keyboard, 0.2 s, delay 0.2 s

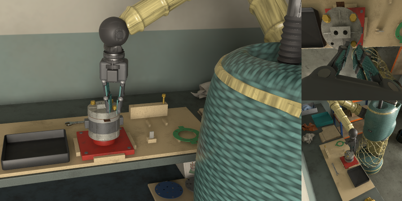R -100 460 1056, 0 100 0, 100 0 -3, 19. Base. Camera 642, 1 38 92, 100 -3 0

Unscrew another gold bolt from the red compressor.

> d8 w2 q23 x12
